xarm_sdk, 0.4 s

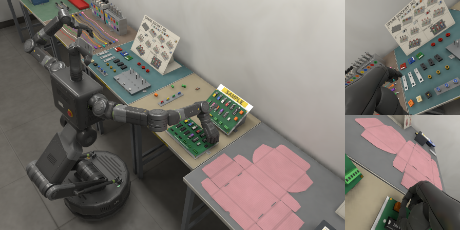R 444 -670 34, 2 -1 -100, -14 -99 1, 0, tips 17 40 106, 20 52 106, 7 43 74, -10 40 66, -21 39 60. L 357 434 237, 0 0 -100, -100 0 0, 96, tips 15 12 123, 21 -106 124, 4 -106 125, -13 -107 122, -28 -104 102. Base. Camera -559 -1250 1346, 53 47 -70, 70 -71 5
right.set_servo_cartesian([443.9, -670.5, 34.1, 179.3, -1.0, -7.9])
right.set_gripper_position(0)
right.move_thumb(17.3, 39.5, 105.6)
right.move_index(19.7, 51.5, 106.2)
right.move_middle(6.6, 43.1, 74.3)
right.move_ring(-9.7, 40.5, 66.1)
right.move_little(-21.1, 39.0, 59.7)
left.set_servo_cartesian([357.4, 433.6, 237.2, -179.8, -0.2, -89.9])
left.set_gripper_position(850)
left.move_thumb(15.1, 12.0, 123.1)
left.move_index(21.1, -105.7, 124.2)
left.move_middle(4.0, -106.2, 125.3)
left.move_ring(-12.5, -106.9, 121.5)
left.move_little(-28.1, -104.4, 102.2)
base.move(0.0, 0.0, 0.0)

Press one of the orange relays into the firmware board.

right.set_servo_cartesian([441.2, -668.9, 16.5, 179.8, -0.2, -7.8])
right.move_thumb(17.3, 42.5, 106.6)
right.move_index(19.6, 50.5, 107.8)
right.move_middle(6.5, 43.1, 74.5)
right.move_ring(-9.7, 40.6, 66.1)
right.move_little(-21.4, 39.3, 59.6)
left.set_servo_cartesian([358.6, 432.5, 237.2, -179.8, -0.1, -89.9])
